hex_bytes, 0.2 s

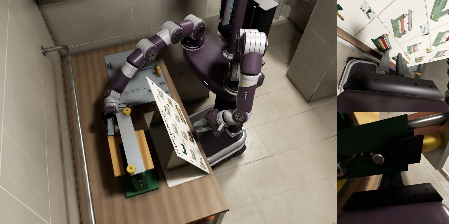R -281 1039 665, 10 2 -99, 1 -100 -2, 7. L 104 1062 713, -73 66 17, -48 -68 55, 22. Base. Camera 1170, -2 80 60, 100 3 0

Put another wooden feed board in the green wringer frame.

8157EC7FC800800800FFF800800800800800800C56800800800
